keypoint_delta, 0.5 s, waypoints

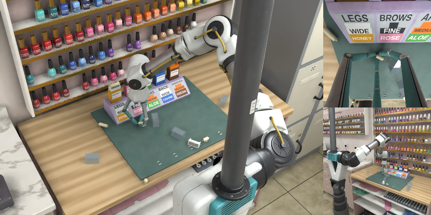R -52 1172 1160, 0 100 0, 100 0 4, 14, tips 0 -13 199, 12 6 199, -13 6 199. Base. Camera 1192, 2 68 73, 100 -4 0

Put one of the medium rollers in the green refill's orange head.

R500486500505500501496500501t500500500i498500499m502500499 B500500500
